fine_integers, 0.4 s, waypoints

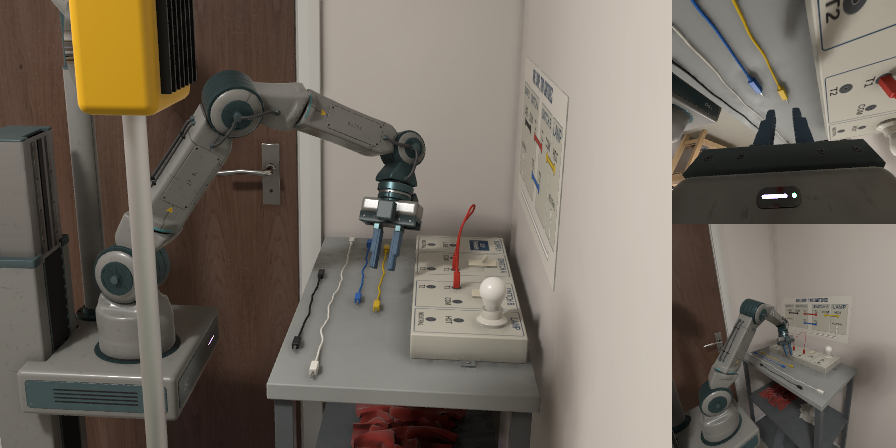R 536 40 943, -14 -45 -88, 96 -29 0, 24. Base. Camera 595 -1491 1482, -9 95 -29, 100 10 0
53560,4021,94276,22472,16708,-5587,2376,0,0,0

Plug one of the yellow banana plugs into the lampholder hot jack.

52664,4180,90626,17907,17639,-7250,2375,5,0,0
